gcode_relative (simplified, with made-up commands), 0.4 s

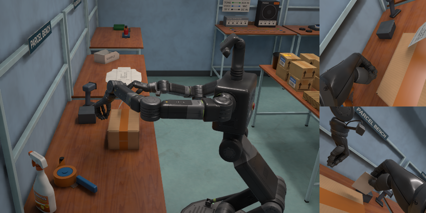R 629 15 246, 68 31 -66, 61 26 75, 0, tips 15 41 124, 20 52 126, 4 52 125, -12 51 121, -28 49 109. L 665 207 180, -9 1 -100, -99 12 9, 0, tips 15 -42 124, 21 -51 126, 4 -50 125, -12 -51 122, -28 -53 109. Base. Camera -232 1585 1012, 35 -84 -42, -92 -39 3

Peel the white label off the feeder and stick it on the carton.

T1 G91 G1 X1.9 Y2.3 Z-1.2 A-0.1 B0.1 C0.0 S0.0
T2 G91 G1 X1.9 Y2.1 Z-2.0 A-0.1 B0.1 C0.0 S0.0
M100 (base) -8.0 -6.2 -1.5
